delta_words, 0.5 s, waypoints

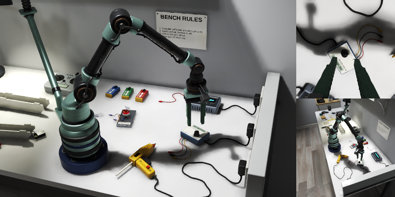R 126 902 1203, 0 100 0, -98 0 -18, 38. Camera 995, -3 55 83, 100 5 0

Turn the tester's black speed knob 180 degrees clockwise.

R right 3 down 21 near 1 tipaway 0 close 1
